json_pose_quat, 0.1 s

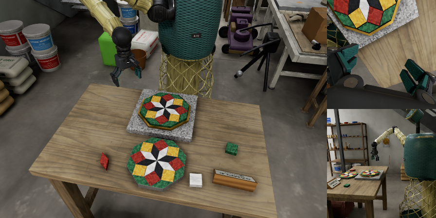R 531 -401 178, -1 -1 -100, 51 -86 0, 112. Base. Camera 1458 -282 852, -72 5 -69, 6 100 1
{"arm": {"position": [0.531, -0.401, 0.178], "rotation": [0.002, 0.964, 0.265, -0.004], "gripper": 0.112}, "base": [0.000, 0.000, 0.000]}

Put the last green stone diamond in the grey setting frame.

{"done": true}
